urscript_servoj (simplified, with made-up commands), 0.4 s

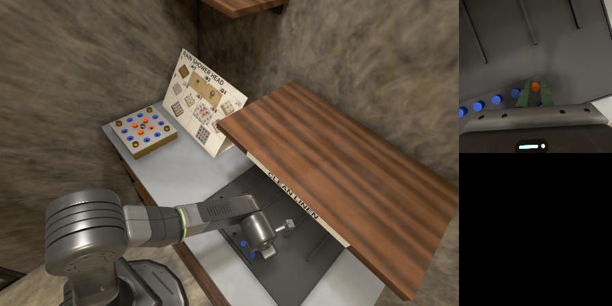R joints 27 26 87 1 50 -2, 496 -292 37, 27 -13 -96, -43 -90 0, 18. Torso joints 290. Base. Camera 216 -278 803, 52 32 -79, 63 -77 10
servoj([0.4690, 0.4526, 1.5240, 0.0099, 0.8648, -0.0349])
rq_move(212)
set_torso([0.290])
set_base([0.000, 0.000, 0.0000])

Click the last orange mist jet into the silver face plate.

servoj([0.4094, 0.3725, 1.4857, -0.0122, 0.9833, 0.0351])
rq_move(255)
set_base([0.000, 0.000, -0.0003])
